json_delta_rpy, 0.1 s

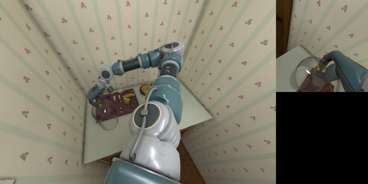R 403 -319 306, -1 0 -100, 72 69 0, 13, tips 15 33 124, 24 61 125, 6 60 125, -10 43 56, -22 42 51. Base. Head -73 49. Camera 76 -81 790, 20 -63 -75, -95 -30 0

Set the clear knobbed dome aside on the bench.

{"arm": {"position": {"x": -6.6, "y": 10.3, "z": 0.5}, "rotation": {"roll": 0.1, "pitch": 0.1, "yaw": 4.1}, "grip": 0.01}}
